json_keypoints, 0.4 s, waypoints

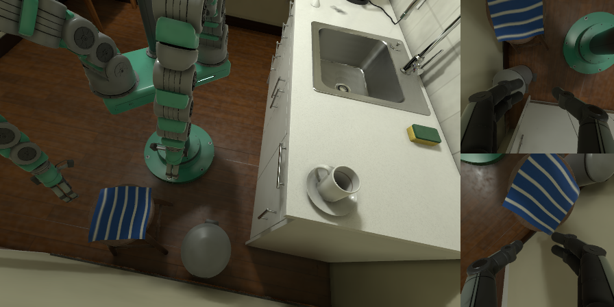R 311 -542 655, 30 2 -96, 94 17 29, 45, tips 0 -32 145, 12 30 146, -12 30 146. L 458 -154 753, 3 -11 -99, -76 64 -10, 45, tips 0 32 145, 12 -30 146, -12 -30 147. Camera 808 -222 1495, -36 33 -87, 53 84 11
{"right": {"points": [275.8, -544.6, 769.8, 280.7, -547.8, 645.6, 341.9, -536.6, 664.8], "thumb": [0.0, -31.7, 145.4], "index": [11.5, 30.5, 146.4], "middle": [-11.5, 30.5, 146.4]}, "left": {"points": [453.7, -139.9, 871.8, 432.9, -132.8, 749.5, 482.4, -174.5, 755.9], "thumb": [0.0, 31.8, 145.2], "index": [11.5, -30.1, 146.5], "middle": [-11.5, -30.4, 146.6]}}

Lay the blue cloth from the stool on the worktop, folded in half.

{"right": {"points": [169.1, -512.4, 619.6, 210.9, -512.1, 502.6, 264.2, -509.3, 539.6], "thumb": [0.0, -32.0, 145.6], "index": [11.5, 30.4, 146.6], "middle": [-11.5, 30.4, 146.6]}, "left": {"points": [379.9, -176.4, 730.7, 377.5, -192.3, 607.4, 407.3, -245.4, 630.9], "thumb": [0.0, 32.0, 145.3], "index": [11.5, -30.8, 146.5], "middle": [-11.5, -30.6, 146.7]}}
